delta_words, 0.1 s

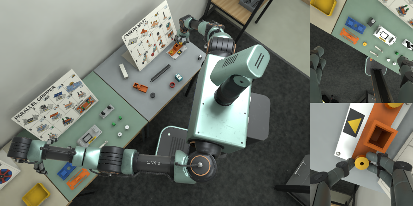R 238 1398 976, 0 100 0, -96 0 28, 18, tips 0 -19 145, 12 16 146, -12 17 146. L -440 1026 107, 0 100 0, 23 0 97, 126, tips 0 75 145, 12 -74 147, -12 -74 147. Base. Camera 1434, 3 94 33, 100 -3 0

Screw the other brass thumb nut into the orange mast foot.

R near 1 cw 18 close 18t500520491i500485494m500484494 L right 0 B500500500
